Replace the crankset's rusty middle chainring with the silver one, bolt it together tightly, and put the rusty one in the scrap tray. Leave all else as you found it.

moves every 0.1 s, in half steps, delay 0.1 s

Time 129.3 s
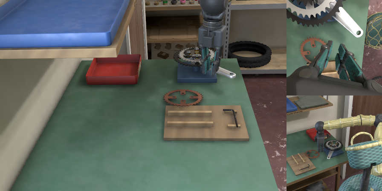C530 R551642526500600501589500455019e619569626

R530532386498472500500e450488430
R528532388498472500500e449492424
R528530388498472500500e450492422
R526528397498474499500e455496425
R523526410498478499500e461500433
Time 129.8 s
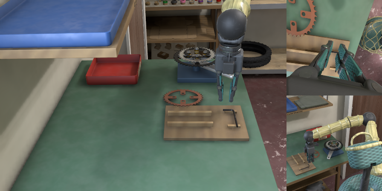C530 R559651495500600500598500480019e606565606

R515520437498484500500e472502451
R509514461498490500500e482502469
R505506480e492502485
hold
hold
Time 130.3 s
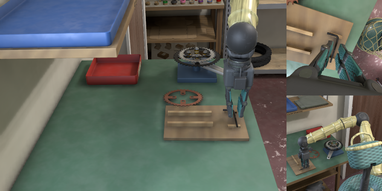C530 R562655483500600500600500490019e599565593

hold
R500500500500498500500
R500502500
R502512501
R504524501
